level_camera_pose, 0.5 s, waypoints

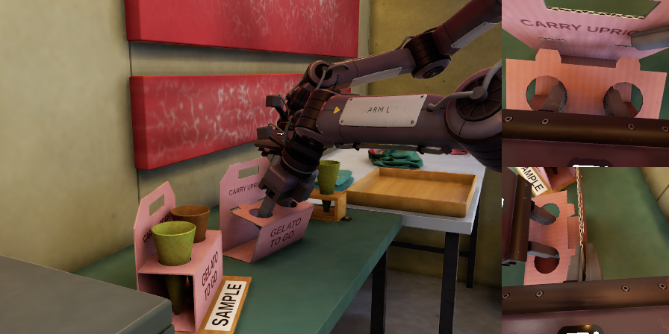R 22 217 943, -46 71 -54, -77 -2 63, 1. L 31 274 874, -39 87 30, 63 1 78, 44. Base. Camera 334, 0 19 98, 100 1 0
R506554486454571446423498563001 L508568469461587530563501578044 B500500500

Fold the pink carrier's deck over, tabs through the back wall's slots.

R506555485457571444421501561000 L506570470471593523562500578039 B501500500
